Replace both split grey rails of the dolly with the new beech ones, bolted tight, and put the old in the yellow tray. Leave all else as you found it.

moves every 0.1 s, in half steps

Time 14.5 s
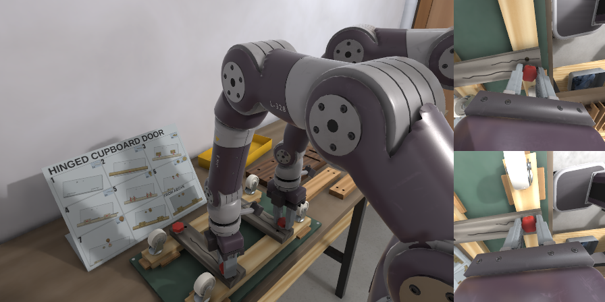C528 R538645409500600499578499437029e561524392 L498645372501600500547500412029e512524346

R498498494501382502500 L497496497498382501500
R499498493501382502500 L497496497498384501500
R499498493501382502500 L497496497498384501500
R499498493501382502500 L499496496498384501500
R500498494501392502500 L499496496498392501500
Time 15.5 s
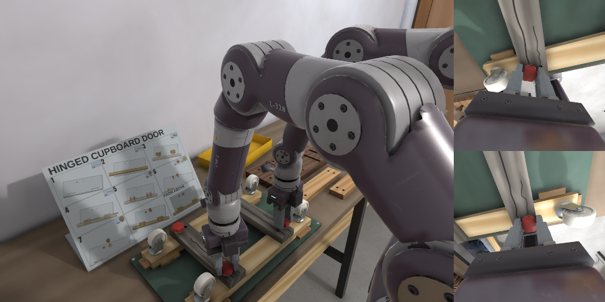C528 R538645409501600500575499566029e561524392 L498645372500600500595500532029e512524346

hold
hold
hold
hold
hold
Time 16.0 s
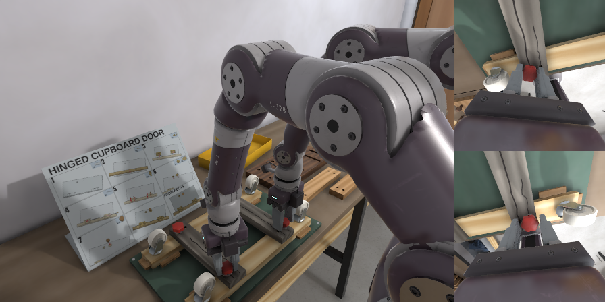C528 R538645408500600500575500566041e561524392 L497645372500600500595500532031e512524346

hold
hold
R502498499500508500500 L503498497500508500500
R502498499498548501500 L504498499500548500500
R502498499498592501500 L502498499500592500500
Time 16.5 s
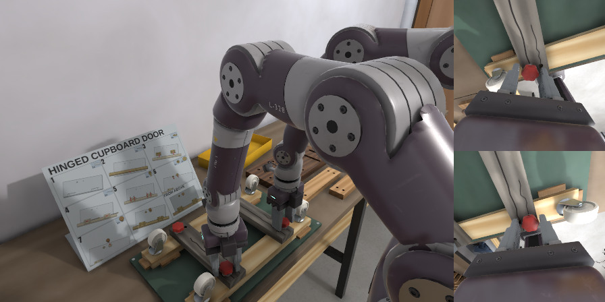C528 R538645408500600500584500555041e561524392 L497645371501600500598499518041e512524346

R502498499500612500500 L502498499500614500500
R502498499500614500500 L502498499500614500500
R500500497500616500500 L502498499500616500500
R502500499500614500500 L502498499500616500500
R502498499500614500500 L502498499500614500500
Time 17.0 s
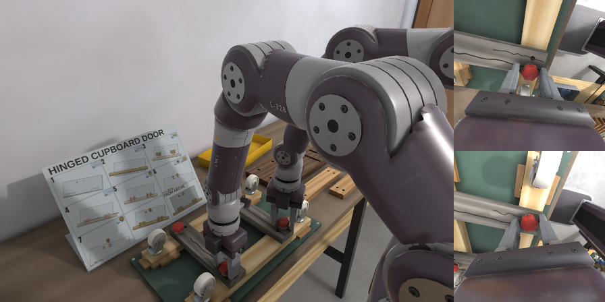C528 R538646408500600500588500453041e561524392 L497645372500600500562500422041e512524346

R502498499498618501500 L500498497500616500500
R500498497498616501500 L500498497502616499500
R502498499500614500500 L502498499502614499500
R502498499500616500500 L502498499500616500500
R502498499498616501500 L502498499500616500500
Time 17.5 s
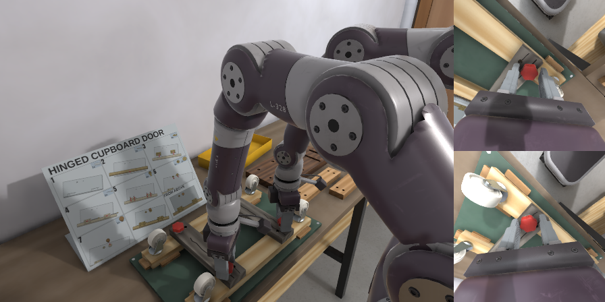C528 R538645408500600500498500400041e561524392 L497644372500600500459500409041e512524346

R502498499498616501500 L502498499500616500500
R502500499498616501500 L502500499500616500500
R500500497500616500500 L502500499500616500500
R502498499500616500500 L502498499500616500500
R502498499498614501500 L500498497500616500500
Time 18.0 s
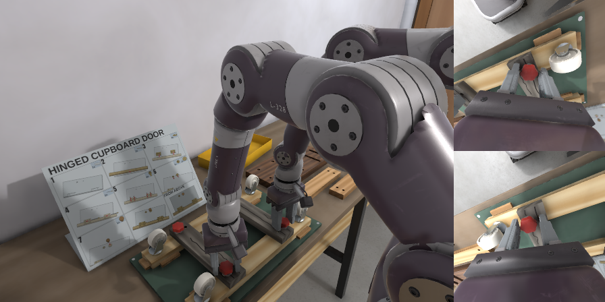C528 R538646408500600501410500456041e561524392 L497645372500600500400500495041e512524346

R502498499498614501500 L502498499500616500500
R502498499498616501500 L502498499500614500500
R502498499500616500500 L502498499501614502500
R502498499500614500500 L502498499501614502500
R500498497500614500500 L502498499500616500500
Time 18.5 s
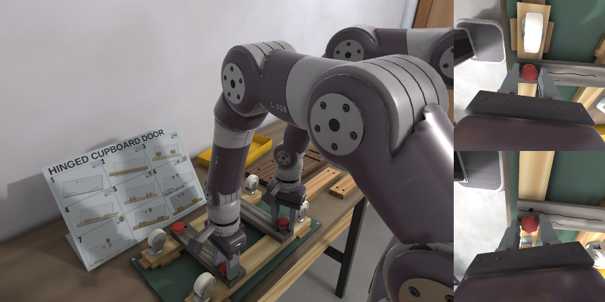C528 R538646408500600500419500559041e561524392 L497645372500600500449500586041e512524346

R502498499498616501500 L502498499500616500500
R502500499498608501500 L502498499500608500500
R502498499500568500500 L502498499500568500500
R502498499502524499460 L500498500500524500460
hold
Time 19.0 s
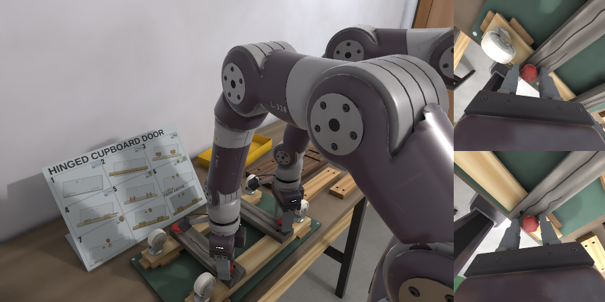C528 R538646408501600500480500598036e561524392 L497645372500600500521500598041e512524346

hold
L502498499
R502498496501490502500 L502498499501492502500
R502498496501450502500 L502498499501450502500
R502498496500408500500 L502498499501408502500
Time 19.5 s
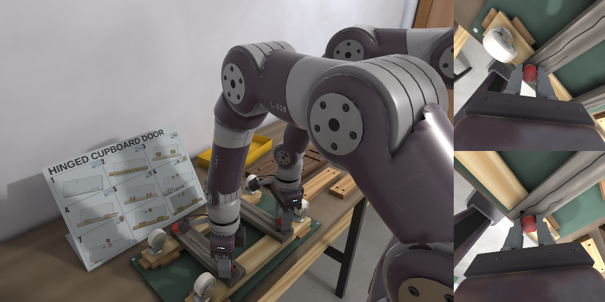C528 R538646409500600500466500594029e561524392 L497645371500600500506500600029e512524346

R502498496500386500500 L502498499500386500500
R500498497500384500500 L502498499500384500500
R500498497500382500500 L500498500500384500500
R500498497501382502500 L500498500501384502500
R500498497501382502500 L500498500500382503500
